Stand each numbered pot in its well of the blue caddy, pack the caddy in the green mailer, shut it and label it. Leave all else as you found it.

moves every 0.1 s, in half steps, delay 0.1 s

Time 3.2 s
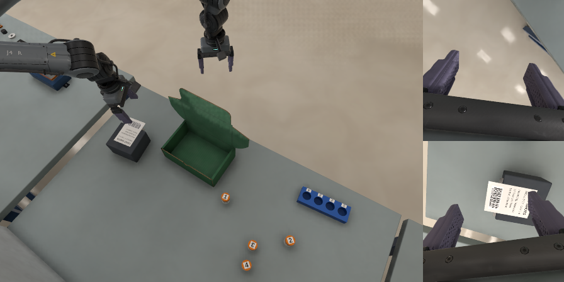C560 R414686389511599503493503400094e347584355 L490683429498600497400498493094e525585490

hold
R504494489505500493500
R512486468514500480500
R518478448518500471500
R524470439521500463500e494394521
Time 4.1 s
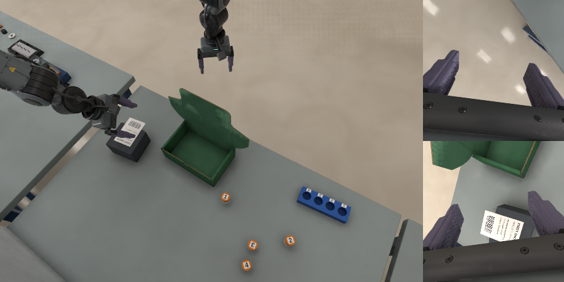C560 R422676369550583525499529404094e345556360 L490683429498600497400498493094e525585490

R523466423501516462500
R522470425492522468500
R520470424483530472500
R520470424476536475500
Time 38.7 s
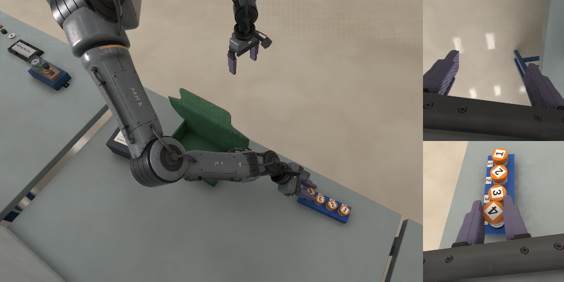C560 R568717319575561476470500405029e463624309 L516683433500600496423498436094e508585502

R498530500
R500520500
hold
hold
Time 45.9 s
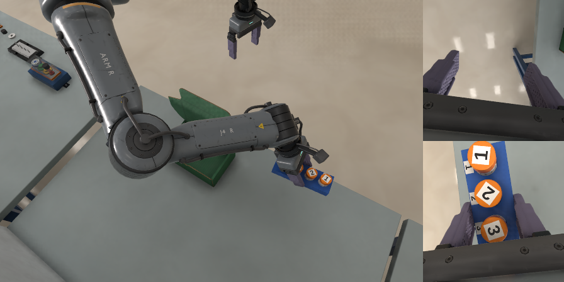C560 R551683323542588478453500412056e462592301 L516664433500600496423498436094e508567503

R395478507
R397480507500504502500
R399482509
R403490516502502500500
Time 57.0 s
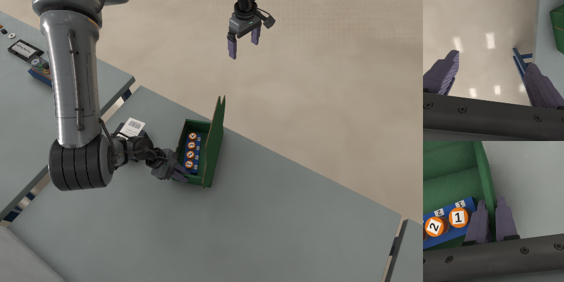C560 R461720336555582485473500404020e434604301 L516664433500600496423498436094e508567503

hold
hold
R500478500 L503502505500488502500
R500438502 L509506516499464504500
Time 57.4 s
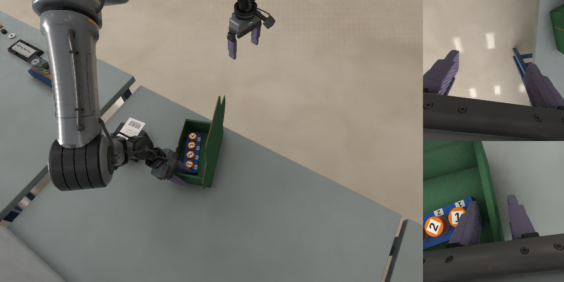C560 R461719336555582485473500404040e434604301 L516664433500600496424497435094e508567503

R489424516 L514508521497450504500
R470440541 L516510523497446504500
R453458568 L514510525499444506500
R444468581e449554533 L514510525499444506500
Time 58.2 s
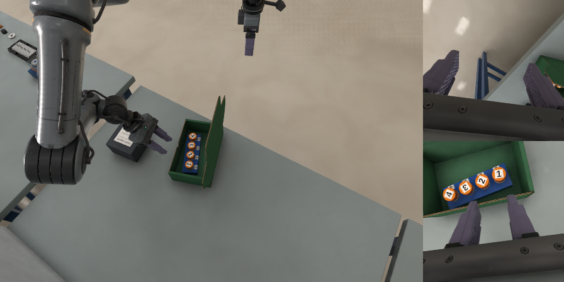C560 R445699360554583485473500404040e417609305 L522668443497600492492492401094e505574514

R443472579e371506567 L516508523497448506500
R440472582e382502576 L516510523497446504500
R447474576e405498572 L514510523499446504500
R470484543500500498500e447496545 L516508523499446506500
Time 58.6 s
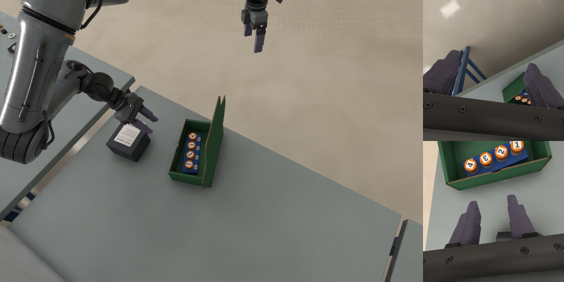C560 R432693378554583484472500404040e390610319 L525670448497599489533490406094e503578520

L516508521497446506500
L518508522497444504500
R500500500500500500500 L516510523499446504500
L516510523499446506500
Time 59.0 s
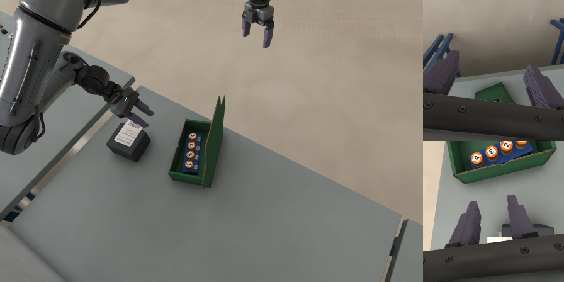C560 R429691381555582484473500404040e383610325 L529672453499599486569491428094e500581525

L516510521497446506500
L516510523497446506500
L516508523497446506500
L518508524499446504500
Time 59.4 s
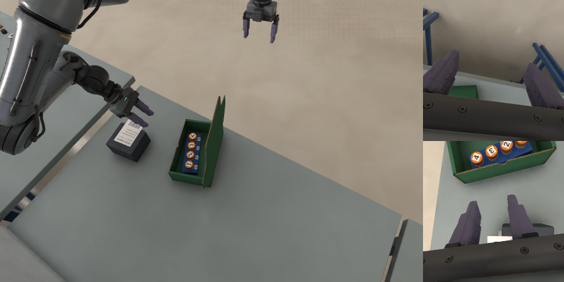C560 R429691381555582484472500404040e383610325 L532674458500599484593494463094e497585529

L518508524499446504500e489508516
L516510523497446506500e489506516
L518510526497446506500
L518510524499446506500
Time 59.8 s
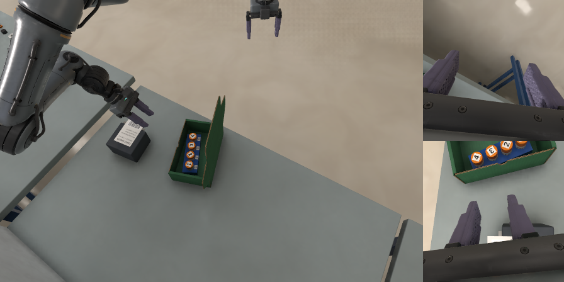C560 R429691381555582484472500404040e383610325 L536676464503599483600497505094e495587533

L514508521499450504500
L508504514500470502500
hold
hold
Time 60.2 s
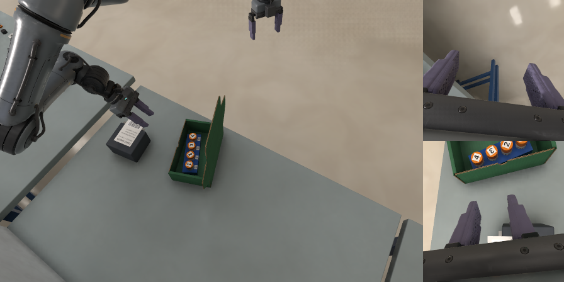C560 R429691381555582484472500404040e383610325 L539678468506599484594500534094e492590535

hold
B497500494
B489499480
B479498463
L494502497 B470498449
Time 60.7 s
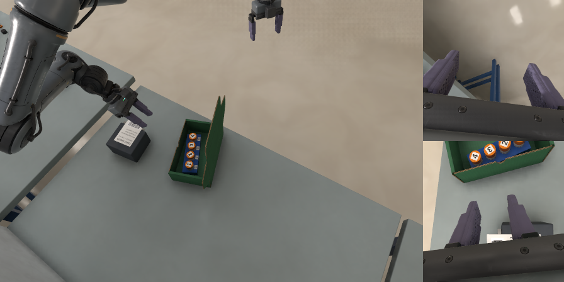C560 R427691381555582483470500405040e378610326 L538677464505599484595500531094e493590533

R496500499 B466498442
B466498443
B471498450
B479499463
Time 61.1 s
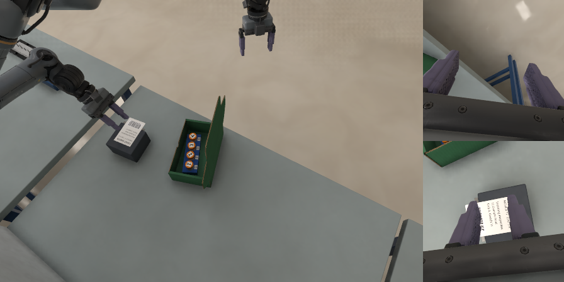C560 R403691378551582474454500411040e347610332 L527678442502599483599500514094e495590517

B489500480
B495499489
B492496482
B483493464
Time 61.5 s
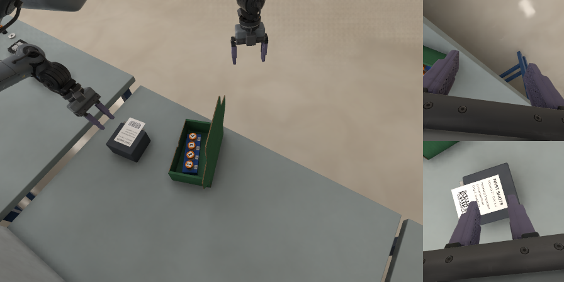C560 R392692379549582470447500415040e332610338 L521677433501599483600500506094e494590510

B475490449
B471489441
B470489441
B474491448
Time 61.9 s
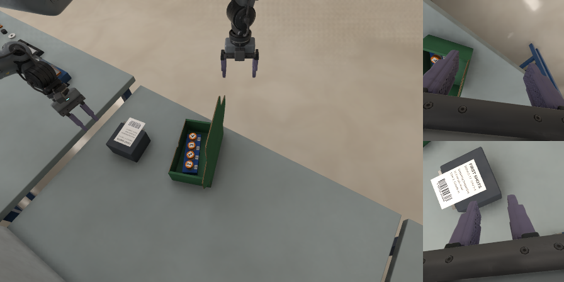C560 R374691378544582463436500423040e309610346 L509678413498599483600500492094e494590494

B481493461
B490496478
hold
hold
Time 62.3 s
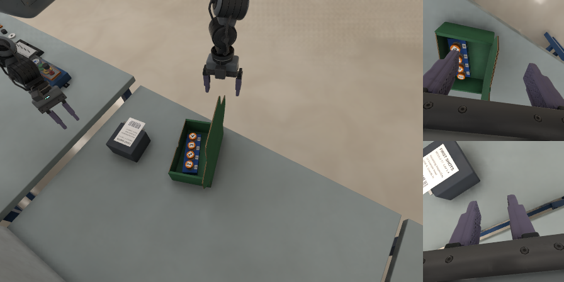C560 R357691380539582458427500432040e289610356 L496678398496599484598500480094e491590479

hold
hold
hold
hold
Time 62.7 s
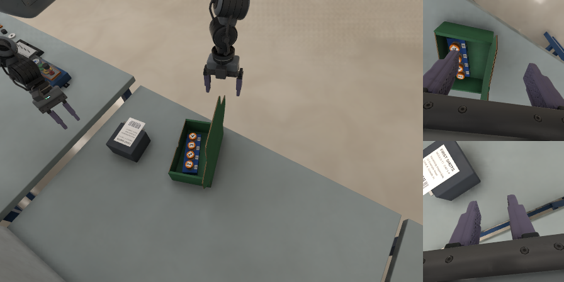C560 R358691380539582458427500432040e290610356 L497677398497599483598500480094e492590480

R531496473508508501500e493492503
R563492445513516505500e493492505
R574490432515518505500e507506495
R573492436516518503500
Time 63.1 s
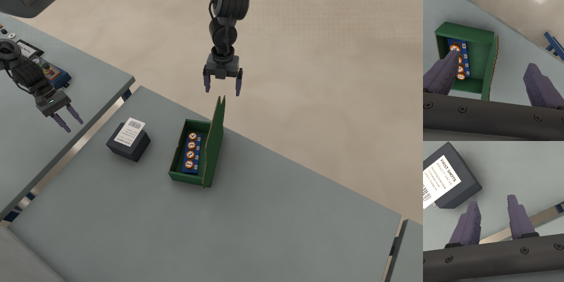C560 R365691374535585460423502436040e289609357 L496677398496599483598500480094e492590480

R573492436516518503500
R571490436515518505500
R573490436515518505500
R572490440516516503500
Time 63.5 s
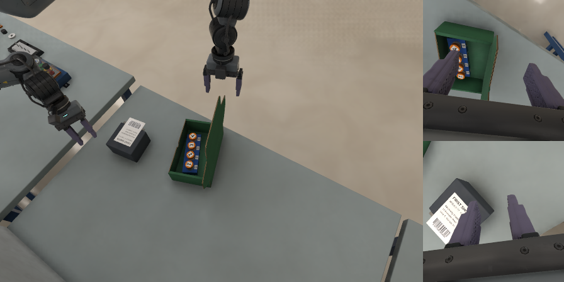C560 R381689360527590466415506448040e296615352 L496677398497599483598500480094e491590480

R574490443516516503500e546528460
R573492445515518505500e532534512
R575490449515518505500e534552580
R574490455515518505500e561566597
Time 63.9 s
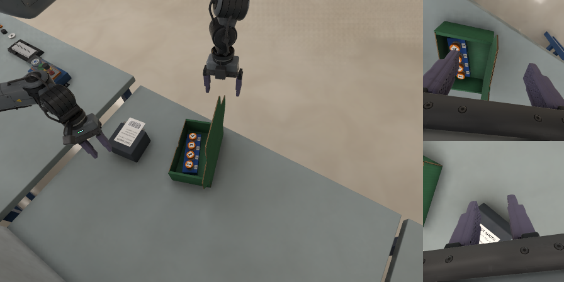C560 R398687346520594474408509461040e305623348 L496677398497599483598500480094e492590480

R579492458516518503500e591568560
R583490457516518503500e606558520
R585490461515518505500
R588490466513516505500
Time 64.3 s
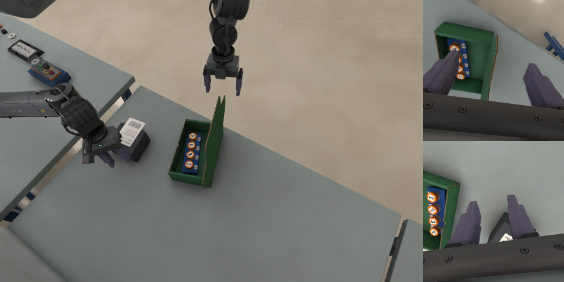C560 R416685337514598484403510476040e323637362 L496678398497599483598500480094e492590480

R589490470514518503500
R591490472516518503500
R592490477515518505500
R595488479515518505500
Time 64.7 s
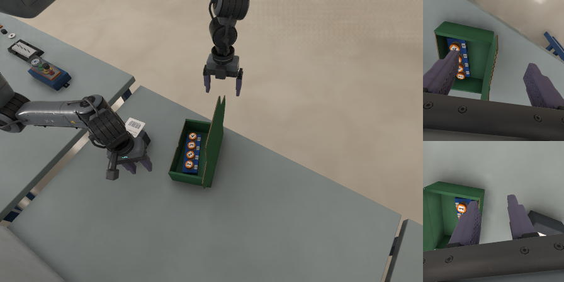C560 R435683330509599494401509490040e349643359 L496677398497599483598500480094e492590480

R595488481516518503500e617486485
R595490481516518503500
R595490481514518503500
R595488481514518503500
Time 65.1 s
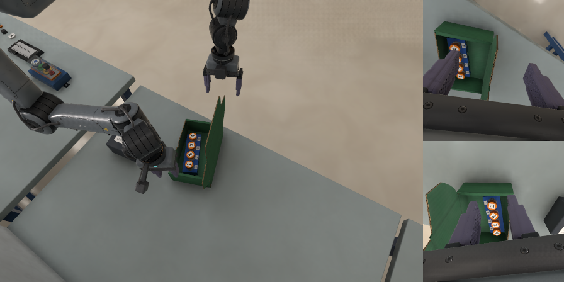C560 R457680325505600505400505505040e376640356 L496677398497599483598500480094e492590480

R595488479513518505500
R591490480513516505500
R559492489510510502500
R519498497
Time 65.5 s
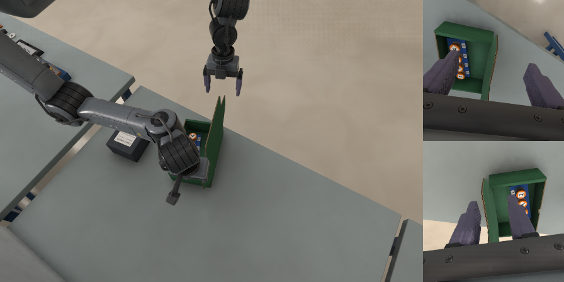C560 R478678321504599516402500519040e401629355 L497677398497599483598500480094e491590480

hold
hold
R496520497498504500492 L504518491500504500460
R493542497500508502500 L506538481500508502460
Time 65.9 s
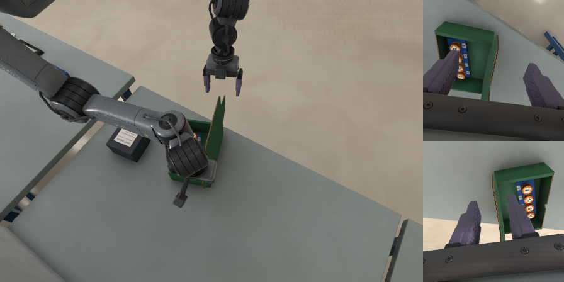C560 R481677321504598517402500520040e404628355 L496677398497599483598500480094e491590480

R491550502 L501548484500506502460
R499546506 L500548488
R502540509 L499542494
R501532504 L499532496500500500460
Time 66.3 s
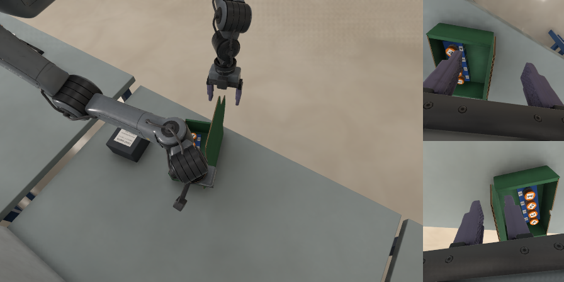C560 R480687321503598517403499524032e404628358 L497687395495599484597501476079e489594474

R502516502 L499518496500500500468
hold
R500500500 L500500500
hold
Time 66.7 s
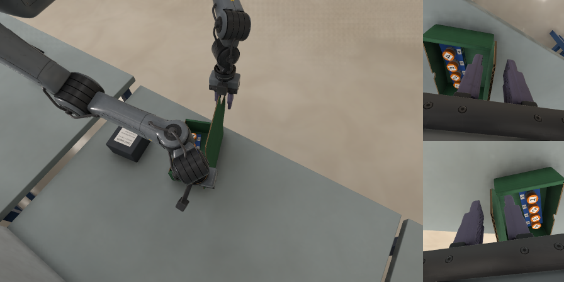C560 R480691322503598517403499524032e405628359 L497692394495599484597501476032e488596473

hold
hold
R500500500500500500475 L500500500500500500475
hold
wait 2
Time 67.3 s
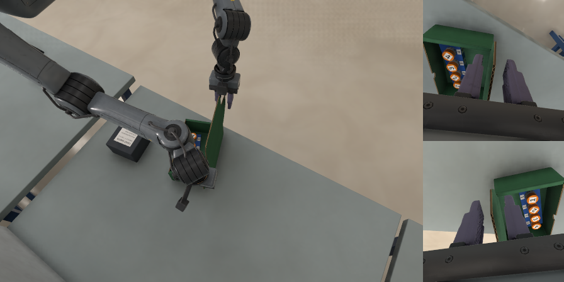C560 R480692322503598517403499524032e405628359 L497692394495599484597501476024e488596473

hold
hold
R500500500500500500497
L500498500500500500497
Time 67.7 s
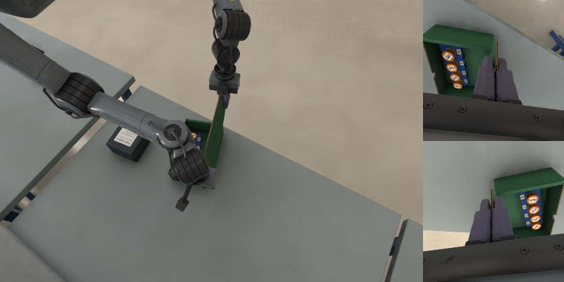C560 R480692322503598517403499524006e405628359 L497692394495599484597501476007e488596473

hold
Re492506500
hold
R500500500e486510501 L500500500
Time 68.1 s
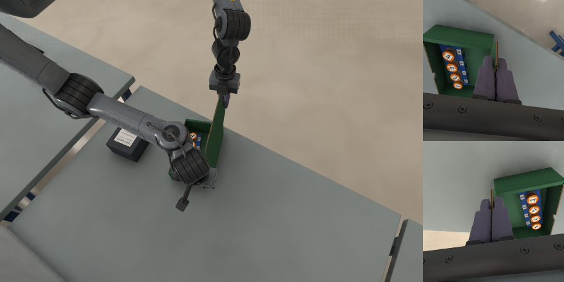C560 R480692322503598517403499524006e404628359 L497692394495599484597501476007e488596473

Re482512501
hold
hold
Re491506496
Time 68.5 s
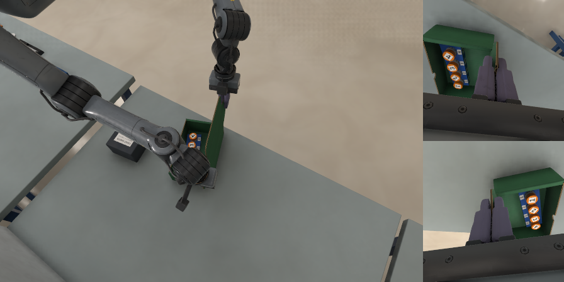C560 R480692322503598517403499524006e402630359 L497692394495599484597501476007e488596473

hold
hold
Re500498492
Re501496486
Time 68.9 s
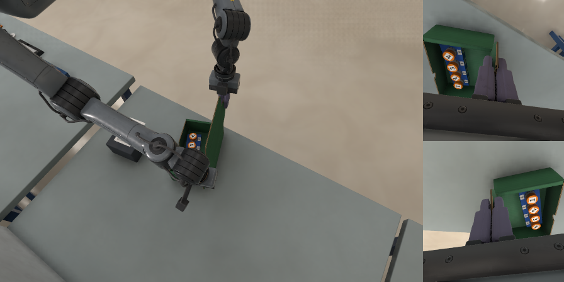C560 R480692322503598517403499524006e401631359 L497692394495599484597501476007e488596473

Re503494484
Re505492483
R500500500500504498500e503494486 L498500500498496500500
R493500503500518498500e491506502 L494498499498484500500
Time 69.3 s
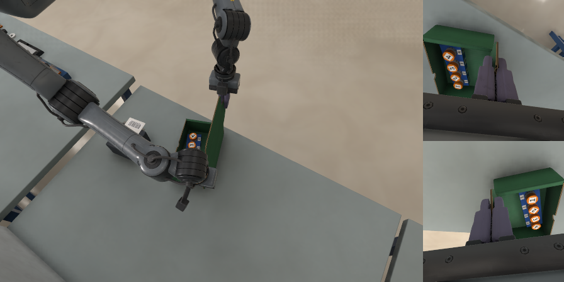C560 R480692322504598517403500524006e401629355 L497692394495599484597501476007e488596473

R487500506500530500500 L488498500498470500500
R484500507500534500500 L484500501498464500500
R486500508500536500500 L484500499498462500500
R488500508500536500500 L484500497500462500500
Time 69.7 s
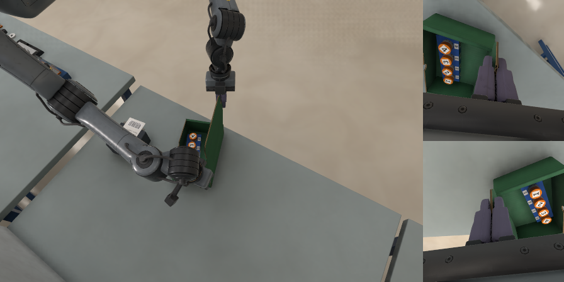C560 R477691322508598515411500545006e398632358 L494692394500599483600500499007e487598475

R490500508500536500500 L486500497500464500500
R490500510500538500500 L485500495498464500500
R490500512500538500500 L487500495500462500500e494508497
R492500513500536500500 L485500493500462502500
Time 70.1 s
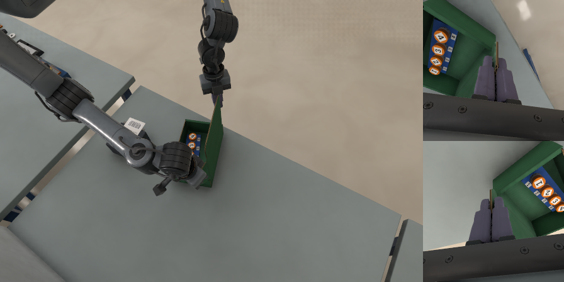C560 R475691324512598512427500568006e393635363 L491692394505598483596500527007e486602477

R493500513500536500500 L487500492500462502500
R493500515500536500500 L487500492500462500500
R491500515500536498500 L485500491498464500500
R491502515500536498500 L484500489498464500500
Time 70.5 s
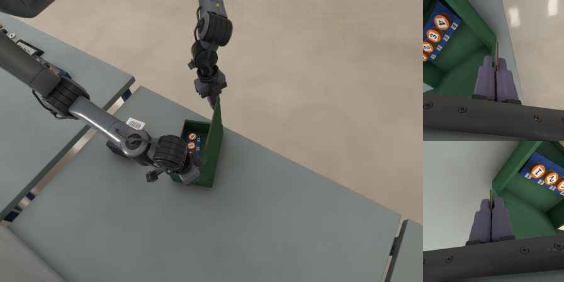C560 R473691327515598508449501586006e388638366 L488692393510598485585500553007e484604475

R493502515500536498500 L486502489500464498500
R493502515501536496500 L486502487499464496500
R493502515501536494500 L486502487497464495500
R493502517500534492500 L486502489497464495500
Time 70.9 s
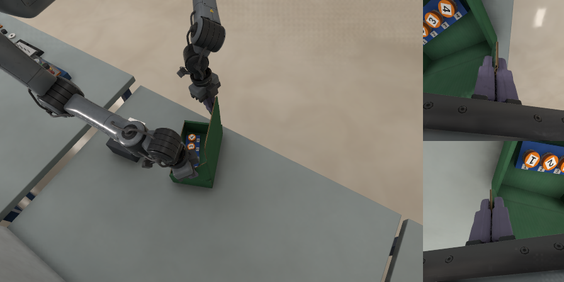C560 R471692329520598504474501597006e382640370 L485692391516598488567499574007e481608472

R493502517500534492500 L486502487497464493500
R491504517500534490500 L484504487496464491500e486514479
R491506515500534488500 L484506489494466489500e485514483
R491508517501532484500 L483508491492468486500e481518484
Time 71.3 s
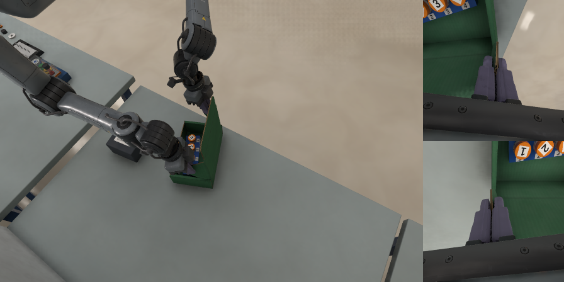C560 R469693333527596497501502600006e374642372 L482692389524596490544498590007e478611468

R489510516501530482500 L481510490491468484500e476524487
R487512516500526478500 L479514490489472482500e469534494
R485514514499522473500 L479516492488476477500e467538504
R482518511497512471500 L478520498489486471500e476528510
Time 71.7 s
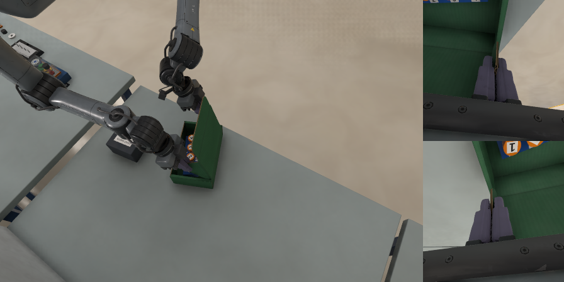C560 R467695336540591491523500597006e364644378 L479695387539591491522500598007e473617466

R480520507494504468500 L477524504492494468500e490510508
R481522505492502466500e444492538 L477528506492498468500e503494494
R481524505491500464500e439494513 L479530506492500466500e508484477
R481526503491498464500e446494508 L481532505492500466500e503484460
